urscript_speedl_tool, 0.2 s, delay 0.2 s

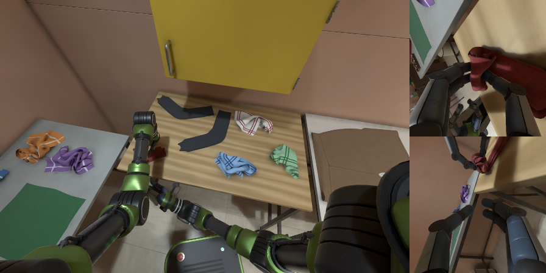R -250 790 283, -79 14 60, 38 87 30, 14, tips 0 -16 146, 12 15 147, -12 16 146. L -313 774 426, -49 78 -39, 60 62 50, 7, tips 0 12 143, 12 -13 145, -12 -13 145. Base. Head -9 54. Camera 1595, 0 82 58, 100 0 0

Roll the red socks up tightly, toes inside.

speedl(in_tool([0.001, 0.000, -0.002, 0.00, 0.00, 0.00]), a=5) # right
rq_move(226) # right
set_thumb([0.000, 0.000, 0.000]) # right
set_index([0.000, 0.000, 0.000]) # right
set_middle([0.000, 0.000, 0.000]) # right
speedl(in_tool([0.000, 0.010, -0.005, 0.41, 0.07, 0.10]), a=5) # left
rq_move(255) # left
set_thumb([0.000, 0.000, 0.000]) # left
set_index([0.000, 0.006, 0.000]) # left
set_middle([0.000, 0.006, 0.000]) # left
set_base([0.000, 0.000, 0.00])
set_head([0.00, 0.00])
